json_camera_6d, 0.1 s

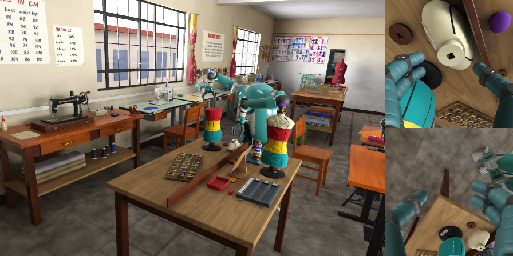R 150 -247 2435, -6 96 27, 100 4 8, 59, tips 0 -39 146, 12 38 146, -12 38 147. L 343 46 2034, -23 96 17, 48 26 -84, 66, tips 0 42 145, 12 -41 147, -12 -41 147. Base. Camera 1492, 5 -96 -27
{"right": {"position": [0.150, -0.247, 2.435], "rotation": [-0.066, -0.273, 0.960, 0.996, 0.041, 0.081], "gripper": 0.059, "thumb": [0.000, -0.039, 0.146], "index": [0.012, 0.038, 0.146], "middle": [-0.012, 0.038, 0.147]}, "left": {"position": [0.343, 0.046, 2.034], "rotation": [0.845, 0.113, 0.523, 0.482, 0.264, -0.835], "gripper": 0.066, "thumb": [0.000, 0.042, 0.145], "index": [0.012, -0.041, 0.147], "middle": [-0.012, -0.041, 0.147]}, "base": [0.000, 0.000, 0.000]}

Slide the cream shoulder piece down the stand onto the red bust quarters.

{"right": {"position": [0.150, -0.247, 2.435], "rotation": [-0.066, -0.273, 0.960, 0.996, 0.041, 0.081], "gripper": 0.060, "thumb": [0.000, -0.039, 0.146], "index": [0.012, 0.038, 0.146], "middle": [-0.012, 0.038, 0.147]}, "left": {"position": [0.342, 0.055, 2.035], "rotation": [0.849, 0.115, 0.516, 0.474, 0.265, -0.840], "gripper": 0.066, "thumb": [0.000, 0.043, 0.145], "index": [0.012, -0.041, 0.147], "middle": [-0.012, -0.041, 0.147]}, "base": [0.000, 0.000, 0.000]}
